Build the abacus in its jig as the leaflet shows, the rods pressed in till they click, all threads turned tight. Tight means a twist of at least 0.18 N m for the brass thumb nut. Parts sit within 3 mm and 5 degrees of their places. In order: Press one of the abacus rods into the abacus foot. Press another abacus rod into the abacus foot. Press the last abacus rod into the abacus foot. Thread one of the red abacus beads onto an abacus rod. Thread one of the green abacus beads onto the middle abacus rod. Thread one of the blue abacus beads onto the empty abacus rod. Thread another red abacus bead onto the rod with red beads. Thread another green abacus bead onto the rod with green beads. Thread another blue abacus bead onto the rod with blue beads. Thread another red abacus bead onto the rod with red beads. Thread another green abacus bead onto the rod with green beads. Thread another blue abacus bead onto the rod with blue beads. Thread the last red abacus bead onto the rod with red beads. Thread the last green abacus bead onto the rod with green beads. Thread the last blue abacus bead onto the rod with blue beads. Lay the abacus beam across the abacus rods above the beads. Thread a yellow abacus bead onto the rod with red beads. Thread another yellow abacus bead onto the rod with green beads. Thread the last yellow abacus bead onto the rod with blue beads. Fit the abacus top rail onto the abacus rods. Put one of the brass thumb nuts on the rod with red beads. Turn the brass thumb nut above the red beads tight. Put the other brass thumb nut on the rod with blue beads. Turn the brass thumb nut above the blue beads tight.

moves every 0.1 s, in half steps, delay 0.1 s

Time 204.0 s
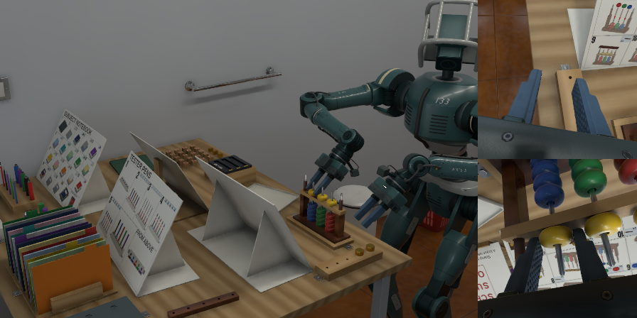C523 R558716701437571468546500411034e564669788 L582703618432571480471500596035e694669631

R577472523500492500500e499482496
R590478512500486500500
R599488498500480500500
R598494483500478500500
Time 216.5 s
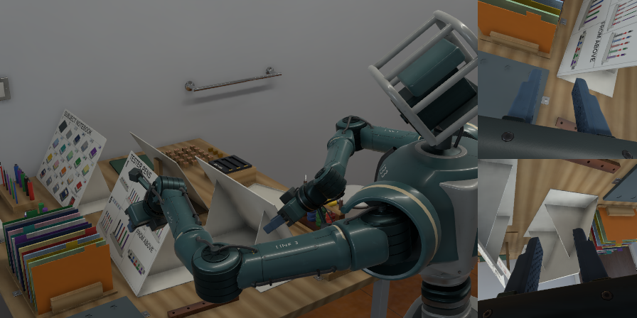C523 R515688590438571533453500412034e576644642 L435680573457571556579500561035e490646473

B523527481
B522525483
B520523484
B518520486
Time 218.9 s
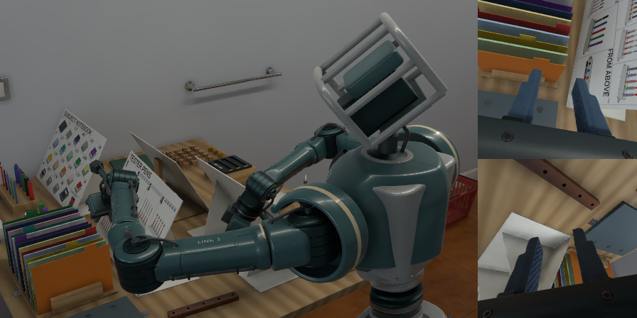C523 R485708589457590507486501401034e561649639 L413680584462571560585500553035e455646479

R480544492496470478500
R481542494499470479500
R483544494501470478500
R483544495503470478500
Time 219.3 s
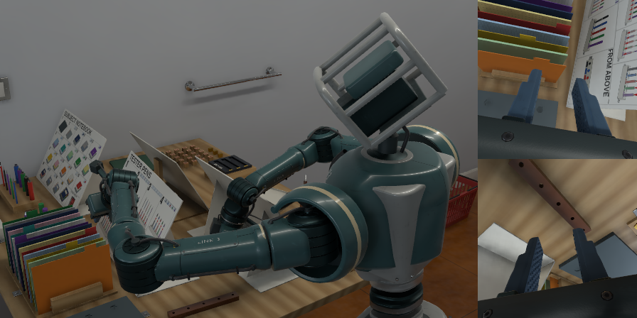C523 R481717588471596498508501400034e555651634 L413680584462571560585500553035e455646479

R483544495503470478500
R482544496503470480500
R482546498505470479500
R482546498508470480500
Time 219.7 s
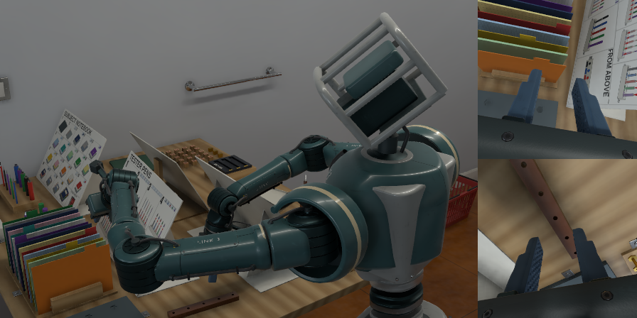C523 R478726587485599496526500403034e550653628 L413680584462571560585500553035e455646479

R482542498508472482500
R485534499505476485500
R489524500504482488500
R494514500
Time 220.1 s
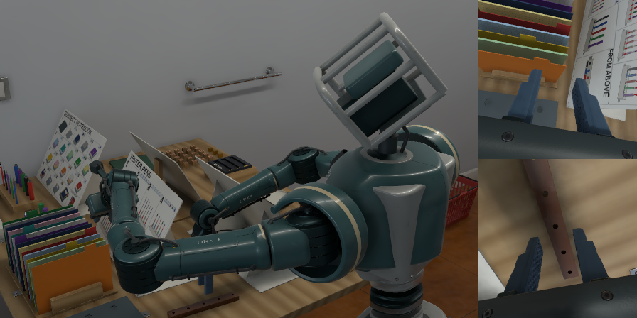C523 R475733587499600499544500410034e542657617 L413680584462571560585500553035e455646479

hold
hold
hold
Re496490499
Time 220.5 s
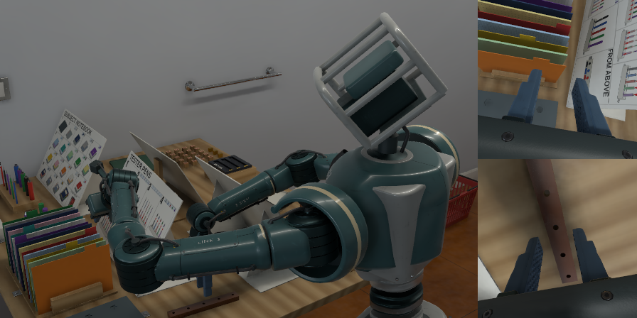C523 R474735587500600500546500411034e541658614 L413680584462571560585500553035e455646479

Re491472499
R502500499e486458497
Re485456493
Re485456488
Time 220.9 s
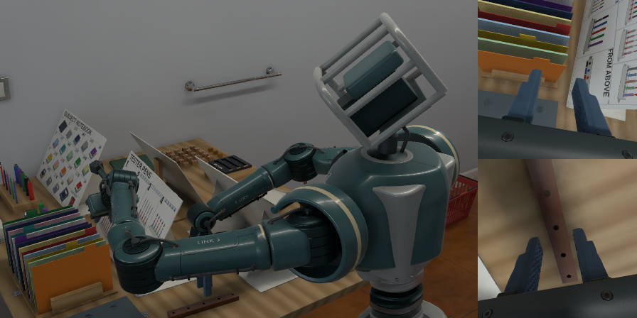C523 R474735587500600500546500411034e539653613 L413680584462571560585500553035e455646479

Re483456483
R500500500e484458480
Re488476485
hold
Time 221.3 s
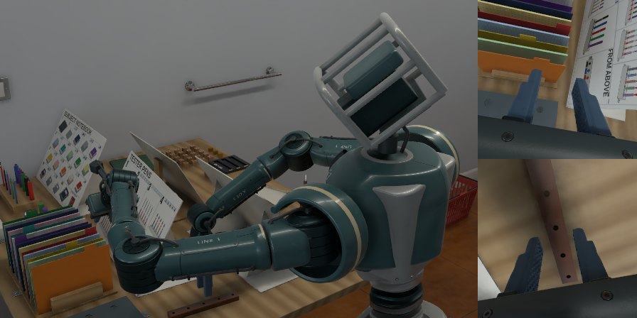C523 R474735587500600500546500411034e536643610 L413680584462571560585500553035e455646479

hold
R498518501
R495538504499498498500e500542489
R496546501e505558492
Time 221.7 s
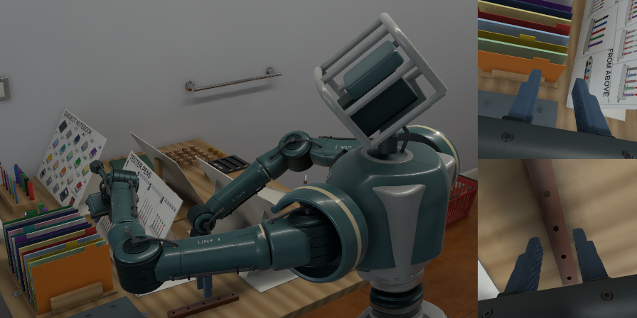C523 R474737587500600500546500411034e536644609 L413680584462571560585500553035e455646479

R496542501500500500500e505552492
R498538501e505538490
R500534500
R500522500
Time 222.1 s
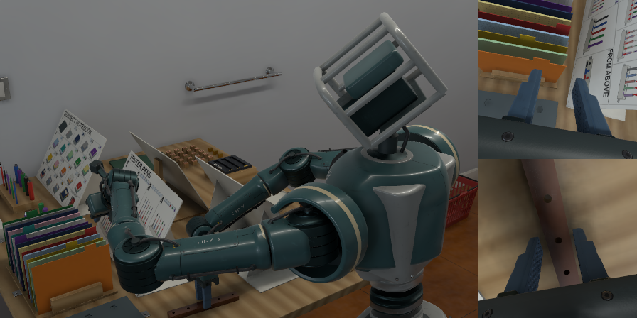C523 R473745588501600500546500411034e536654607 L413679584462571560585500553035e455646479

R500508500
R500500500
R500500500500500500465
hold
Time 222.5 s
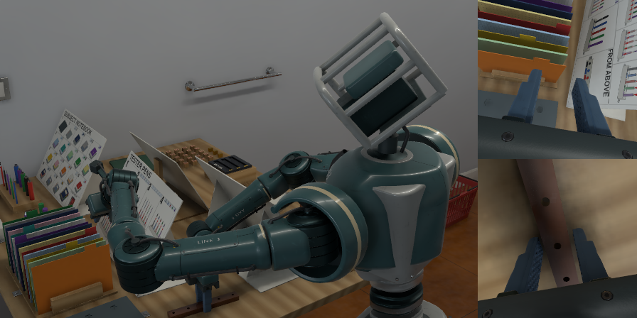C523 R473747588500600500546500411034e537657606 L413680584462571560585500553035e455646479

hold
hold
hold
hold
R500476500
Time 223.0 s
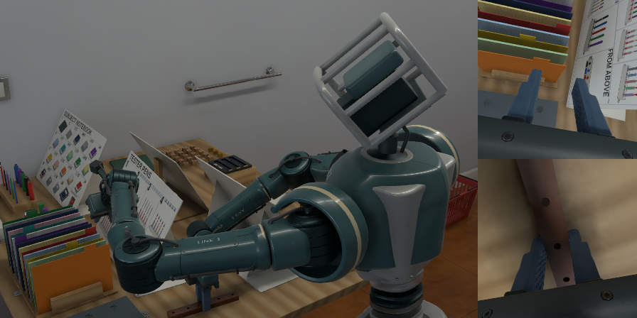C523 R473747588500600500546500411025e537657606 L413680584462571560585500553035e455646479

R502448499
R508418504500506500500
R519404506500514500500
R529394511500524500500
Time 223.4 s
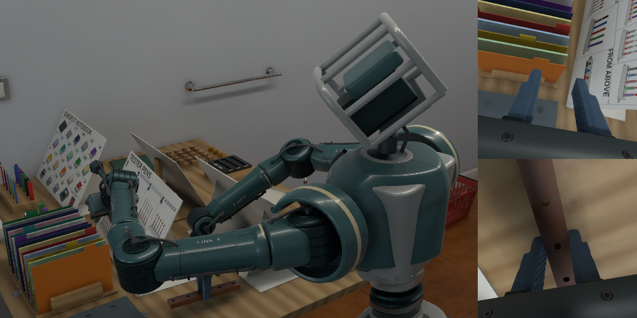C523 R474735588500600500544500410025e537649610 L413680584462571560585500553035e455646479

R538392512499530498500
R541394513499532498500
R543396512501532497500
R543396514501532497500
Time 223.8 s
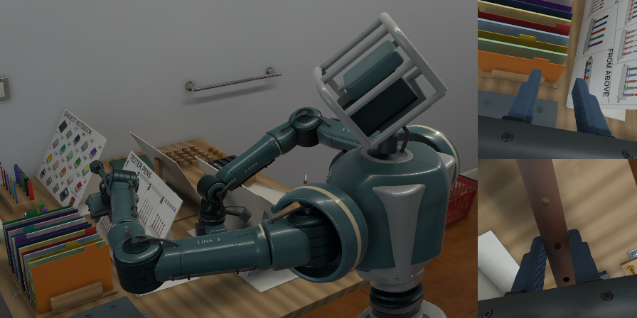C523 R483711591500600500521500402025e545628623 L413680584463571560585500553035e455646479

R545396520499532498500e548420532
R549400525499532498500
R553402530499534498500
R557404533499532498500
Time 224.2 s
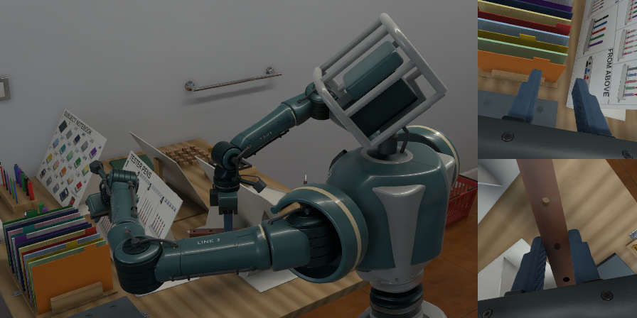C523 R493690595500600500498500400025e556612630 L413680584463571560585500553035e455646479

R558410536499532498500
R561418546502532499500
R563426556502532499500
R568440569499530498500
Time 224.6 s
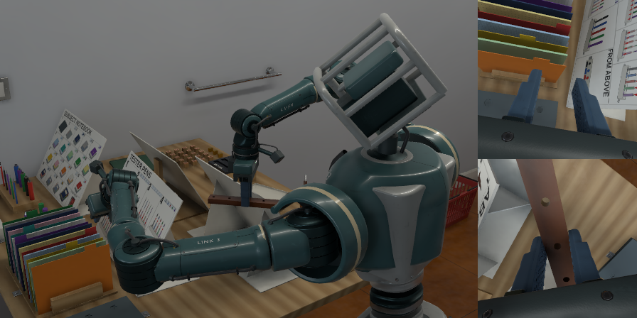C523 R504675602499600500479500402025e567604635 L413680584463571560585500553035e455646479

R569456579499528498500
R570476587499528498500e592494530
R567492590501526497500
R565508591501524497500
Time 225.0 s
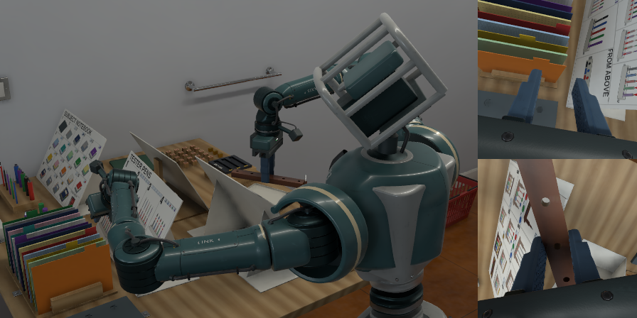C523 R518667619500600500459499409025e587601642 L413680584463571560585500553035e455646479

R561522591500524500500
R559532591500524500500
R558538589500522500500e568532516
R556544590502522499500e560530512
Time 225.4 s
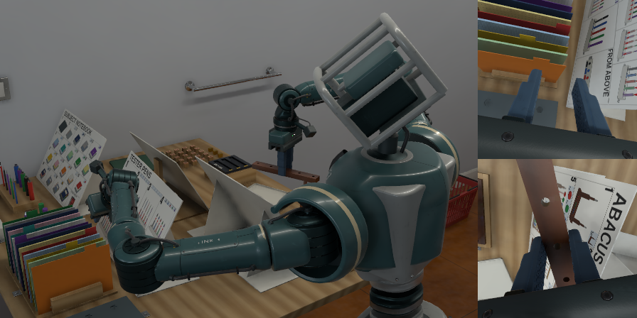C523 R533673640500600499443499418025e607608648 L413680584463571560585500553035e455646479

R554546589502522499500e556544514
R553550587502522499500e552554513
R550554586500522500500
R548556585500522500500
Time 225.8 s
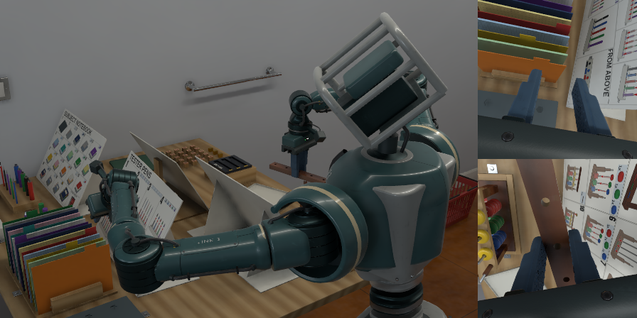C523 R544683658500600499431500428025e618617650 L413680584463571560585500553035e455646479

R547558583500520500500e534546505
R549560582502520499500
R545558577502520499500
R539548565502518499500
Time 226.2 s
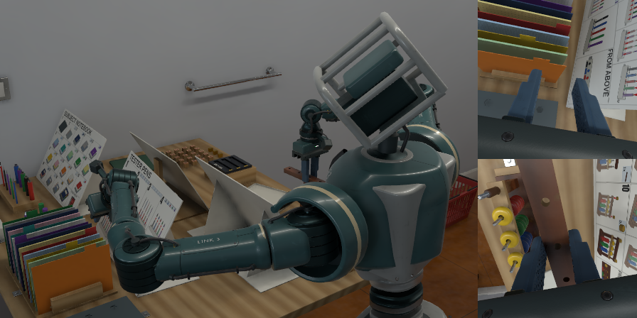C523 R554695675500600499421500439025e623625651 L413680584462571560585500553035e455646479

R528534547500512500500
R516518526501506502500
hold
hold
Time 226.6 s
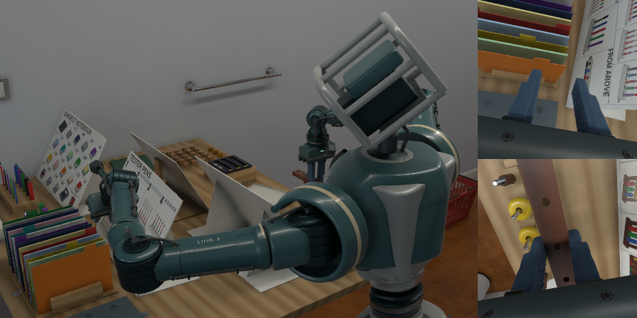C523 R558700682500600500417500444025e624628651 L413680584462571560585500553035e455646479

hold
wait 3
R497498499
hold
R498500501
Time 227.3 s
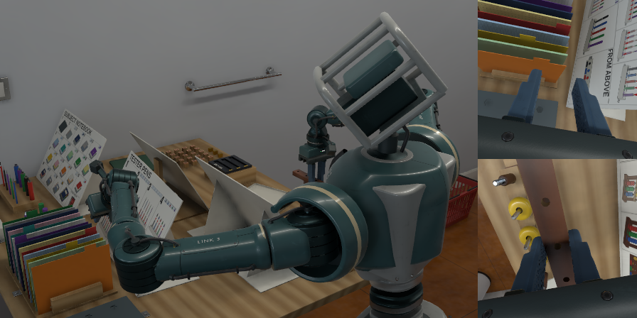C523 R558700681500600500417500444025e624628651 L413680584462571560585500553035e455646479

hold
hold
R509502514
R519506529499500498500
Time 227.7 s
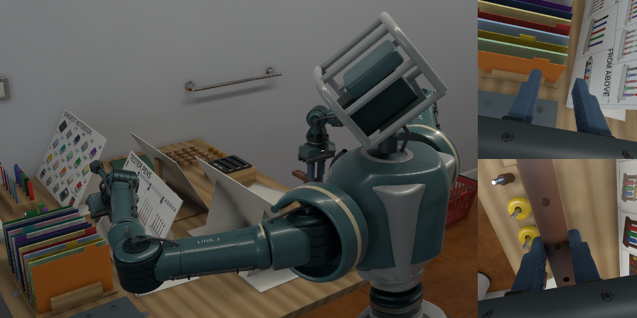C523 R558700682500600500418500443025e624628651 L413680584462571560585500553035e455646479

R528510541
R528512541
R526514535500502500500
R518516527
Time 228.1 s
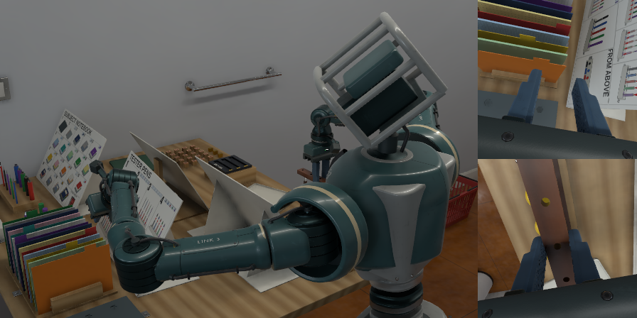C523 R563702690501600499417500444025e624629651 L413680584462571560585500553035e455646479

R511518517
R504518505
R500514500
hold
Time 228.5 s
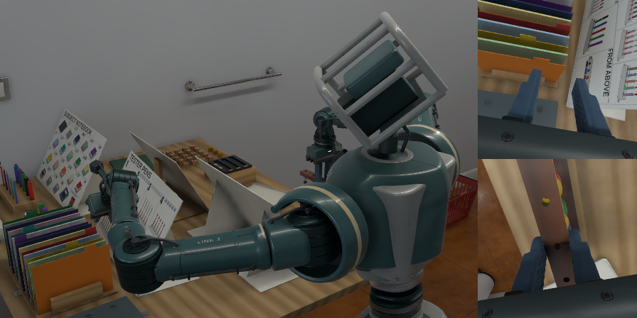C523 R565705692501600499417500444025e624630651 L413680584462571560585500553035e455646479

hold
R500498500500500500500
hold
R500508500
